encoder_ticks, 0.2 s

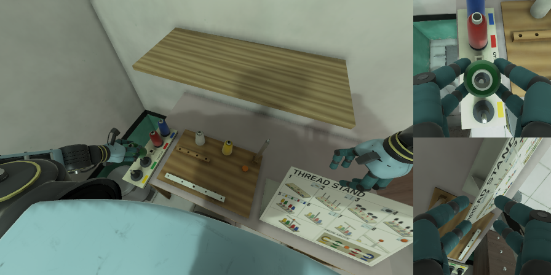R joints 79 82 -74 130 -88 95 23, 360 -300 335, -1 0 -100, -91 -41 1, 29, tips 19 -23 131, 19 23 131, -19 23 131, -19 -23 131. L joints 65 118 -119 132 -165 12 -34, 301 406 170, 61 -11 -79, -15 -99 2, 26, tips 19 21 130, 19 -21 131, -19 -23 131, -19 23 131. Torso joints 845. Base. Head 18 58. Camera 117 22 730, 50 16 -85, 31 -95 0
2949,2982,1204,3525,1049,3131,2314,29,19,-23,131,19,23,131,-19,23,131,-19,-23,131,2789,3394,697,3553,172,2184,1660,26,19,21,130,19,-21,131,-19,-23,131,-19,23,131,845,0,0,2048,2252,2707

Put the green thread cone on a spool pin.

2949,2983,1204,3526,1049,3131,2314,30,19,-23,131,19,23,131,-19,23,131,-19,-22,131,2879,3415,607,3540,157,2173,1624,11,19,11,127,19,-6,125,-19,-6,125,-19,7,126,845,0,0,2048,2250,2707
